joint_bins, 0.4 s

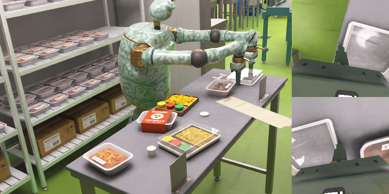R joints 102 0 -88 61 -129 111 36, 583 24 23, -1 0 -100, -21 -98 0, 0. L joints 95 33 -75 71 120 -120 -114, 627 242 24, 0 0 -100, -20 -98 0, 0. Torso joints 218. Base. Camera 840 -1814 721, -39 84 -38, 92 38 -9

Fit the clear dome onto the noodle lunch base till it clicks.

128 127 128 126 128 128 127 0 128 128 128 128 128 128 128 0 128 128 128 128
